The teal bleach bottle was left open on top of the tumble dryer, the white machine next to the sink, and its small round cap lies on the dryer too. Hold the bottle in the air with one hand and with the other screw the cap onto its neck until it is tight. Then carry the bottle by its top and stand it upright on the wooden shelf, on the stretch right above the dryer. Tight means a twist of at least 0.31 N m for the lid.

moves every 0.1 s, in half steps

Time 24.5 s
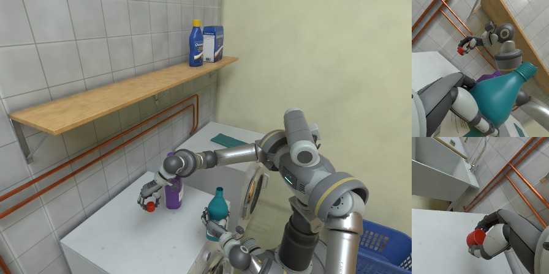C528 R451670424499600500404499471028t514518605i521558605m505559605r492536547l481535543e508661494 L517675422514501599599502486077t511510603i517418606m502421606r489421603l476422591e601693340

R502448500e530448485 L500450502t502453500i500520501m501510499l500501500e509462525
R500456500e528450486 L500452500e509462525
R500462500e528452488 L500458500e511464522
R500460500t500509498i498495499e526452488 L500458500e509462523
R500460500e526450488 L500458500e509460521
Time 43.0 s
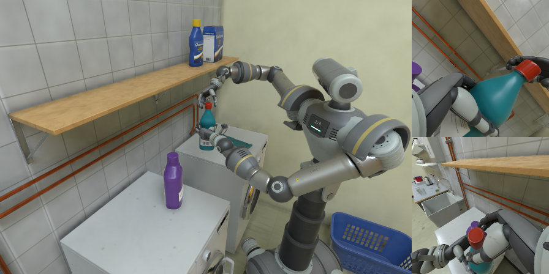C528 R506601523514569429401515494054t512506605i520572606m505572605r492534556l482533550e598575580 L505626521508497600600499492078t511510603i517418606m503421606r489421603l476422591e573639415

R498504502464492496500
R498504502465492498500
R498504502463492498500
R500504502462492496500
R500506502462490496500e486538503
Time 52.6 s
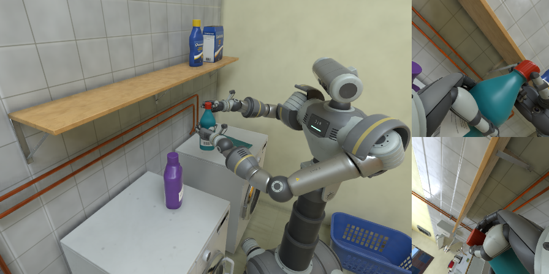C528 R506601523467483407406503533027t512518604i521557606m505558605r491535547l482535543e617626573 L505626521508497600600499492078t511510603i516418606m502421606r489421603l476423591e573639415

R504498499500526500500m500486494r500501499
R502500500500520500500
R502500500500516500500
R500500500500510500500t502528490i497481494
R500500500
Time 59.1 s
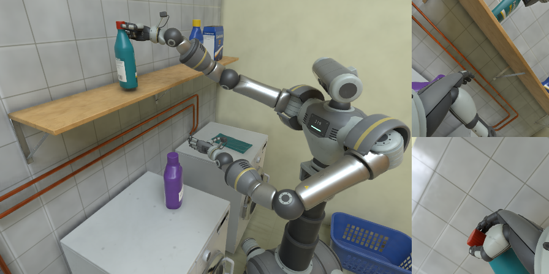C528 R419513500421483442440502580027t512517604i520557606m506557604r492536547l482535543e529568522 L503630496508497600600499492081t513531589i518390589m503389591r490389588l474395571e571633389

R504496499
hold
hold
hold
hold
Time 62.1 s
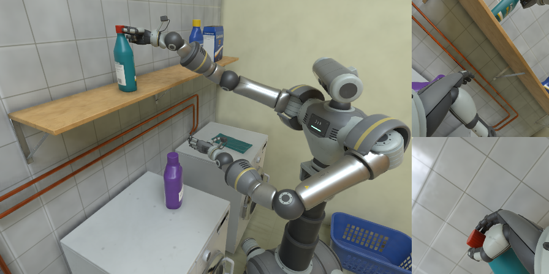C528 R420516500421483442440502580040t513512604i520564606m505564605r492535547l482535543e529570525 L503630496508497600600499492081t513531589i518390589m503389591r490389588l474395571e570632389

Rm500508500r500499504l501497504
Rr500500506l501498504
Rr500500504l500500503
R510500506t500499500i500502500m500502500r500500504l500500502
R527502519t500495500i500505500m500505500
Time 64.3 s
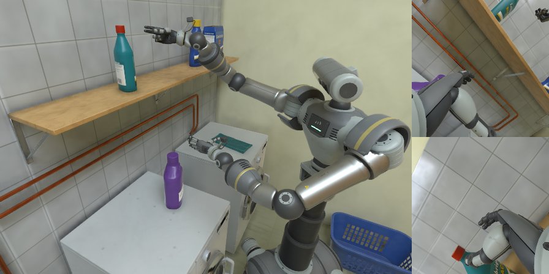C528 R443517518421483442440502580064t512501604i520578605m505578605r492534556l482533550e543579552 L503630496508497600600499492081t513531589i518390589m503389591r490389588l474395571e570632389

hold
hold
hold
hold
hold
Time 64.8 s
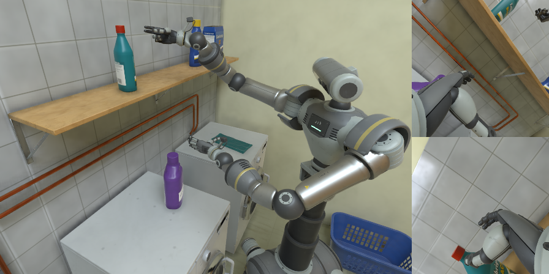C528 R443517518421483442441502580064t512501604i520578605m505578605r492534556l482533550e543579552 L503630496508497600600499492081t513531589i518390589m503389591r490389588l474395571e570632389

done
